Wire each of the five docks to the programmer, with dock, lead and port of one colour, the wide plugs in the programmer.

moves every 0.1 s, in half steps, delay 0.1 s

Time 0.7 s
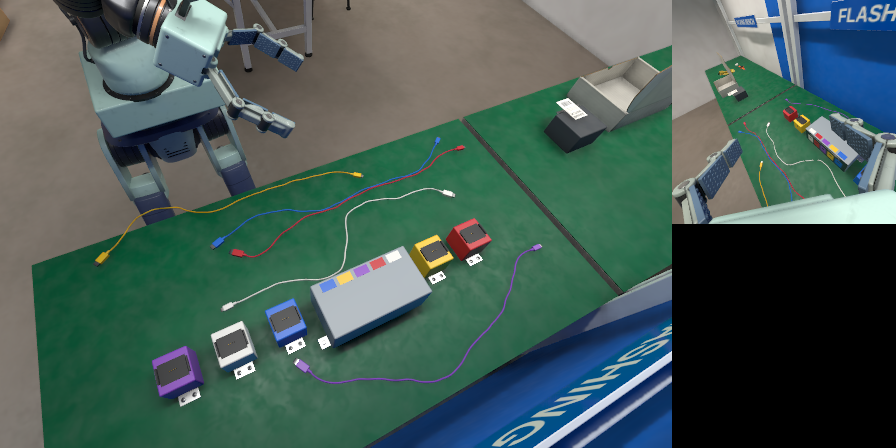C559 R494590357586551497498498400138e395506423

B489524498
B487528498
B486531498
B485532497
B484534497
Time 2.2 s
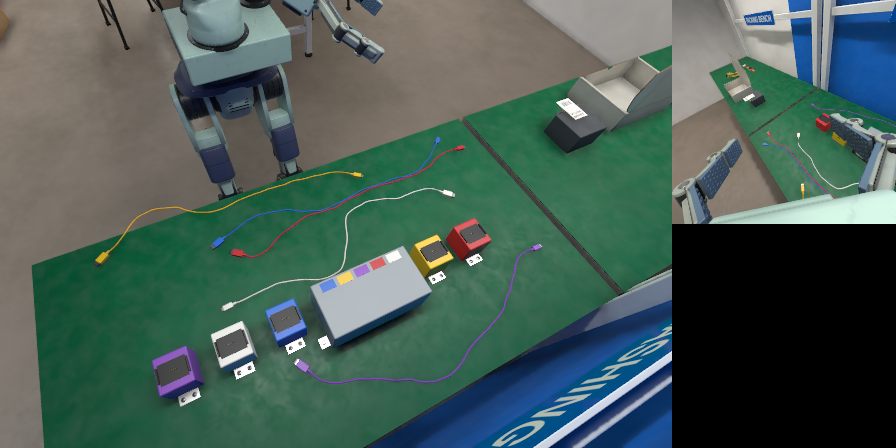C559 R529590402586551495495497400138e431506469

B490522498
B492518498
B493514499
B495510500
B497505500
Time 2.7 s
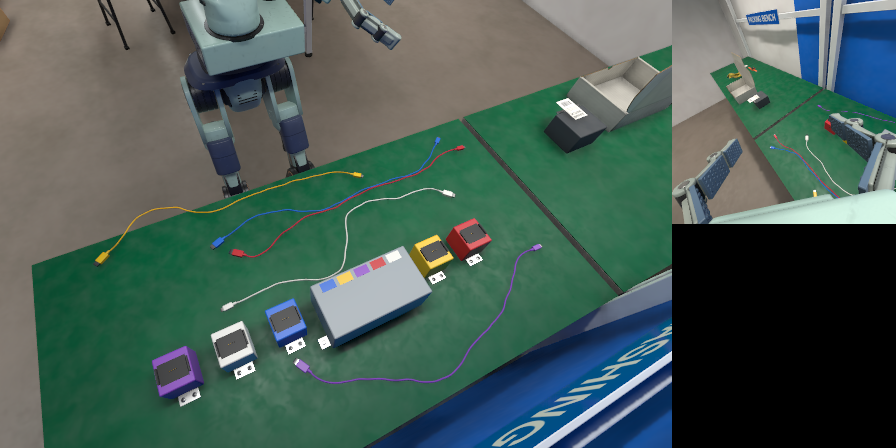C559 R536590411586551494495498400138e438506479

hold
hold
hold
hold
hold
R500500496500502500500
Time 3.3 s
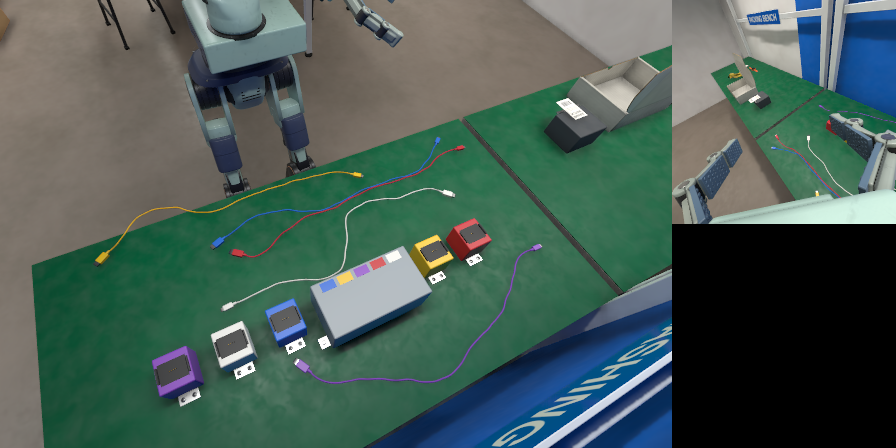C559 R537590412586551494495498400138e439506480

R503500480500506500500
R506502456501514502500
R506504431502522504500
R504506407502530504500
R500508384504536503500
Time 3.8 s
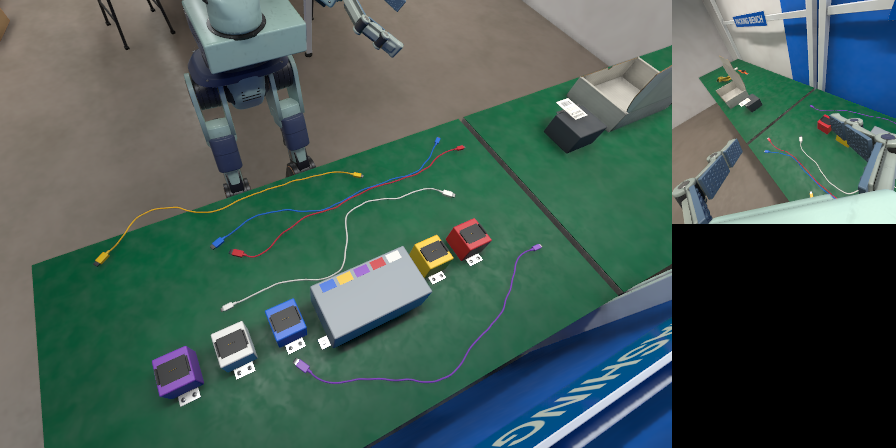C559 R538590403584552486485498401138e442506477

R496510363506544503500
R489514346506552503500
R479520336507560501500
R465526332511564499500e539516426
R449534327512568498500e534522416
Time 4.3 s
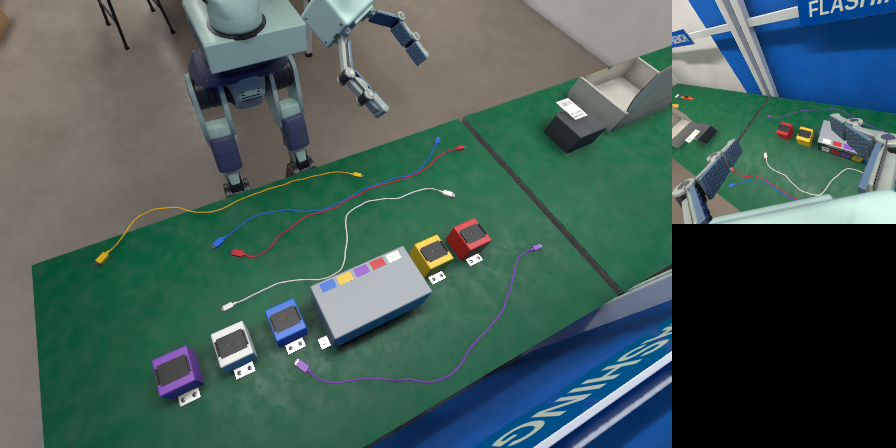C559 R537594365570556456445503417138e454507462

R434542333513572495500e531528410
R422554344517576493500e529536407
R407566359519580492500e522544403
R398572376519580489500e516550405
R383596395527586487500e512560398
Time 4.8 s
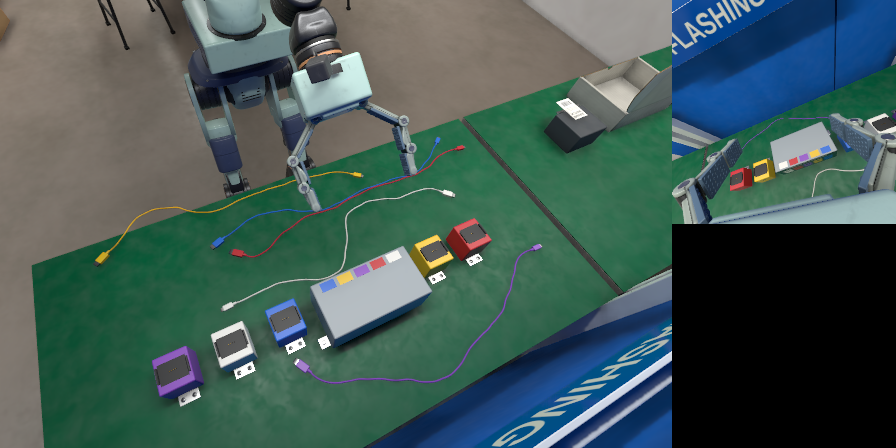C559 R520608322534563430406516469138e462516438

R386604421526580488500e507564408
R392602452524576489500e500566416
R394604478526572490500e492568422
R403604494526564493500e487568430
R413596507525552500500e480566438
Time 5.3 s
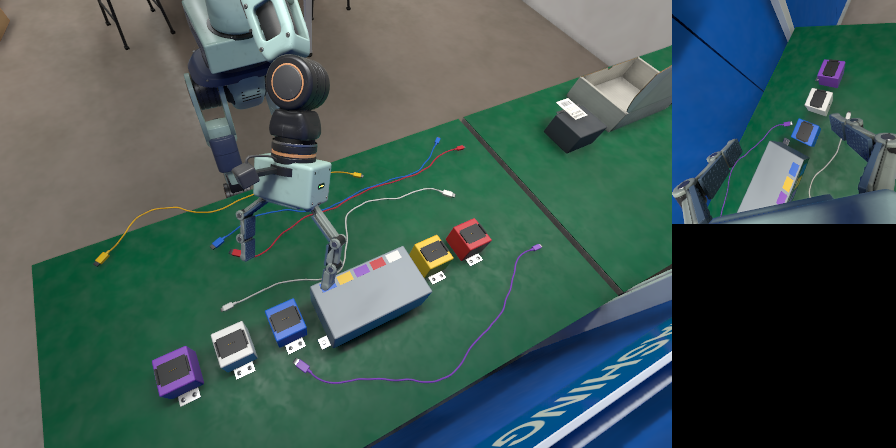C559 R489636304490580440414524546138e461534412

R420586516526542502500e477564446
R430574522524534503500e476558456
R442562527522530502500e478550464
R454550525519524501500e480542472
R464540522514520501500e483536477
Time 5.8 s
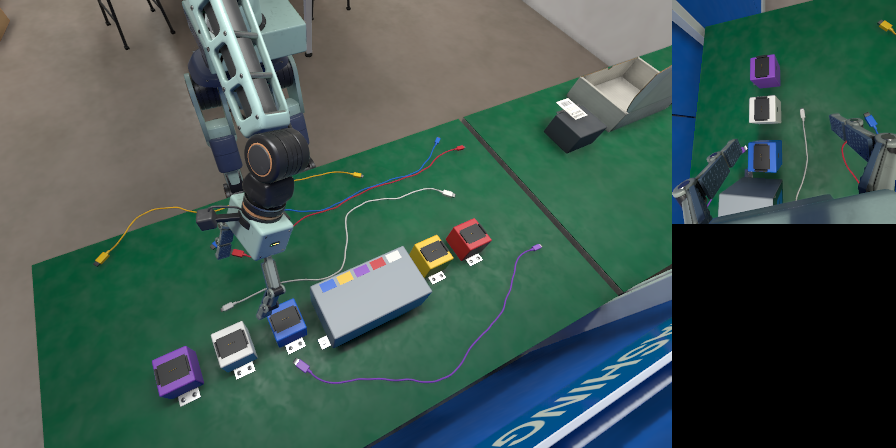C559 R469658308471590469440508579138e455550398

R476530518512514500500
R485516510507508501500
R496506505
hold
hold
